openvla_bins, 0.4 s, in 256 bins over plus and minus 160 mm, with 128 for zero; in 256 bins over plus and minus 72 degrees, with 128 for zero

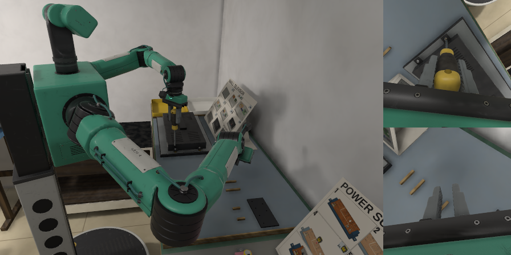R 196 122 988, 34 36 87, 86 25 -44, 18. L -78 -38 1146, -4 89 45, -77 -31 56, 32. Base. Camera 684, 3 -89 -45

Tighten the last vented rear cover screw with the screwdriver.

128 128 128 128 128 128 42 129 128 127 130 46 87 0 128 128 128
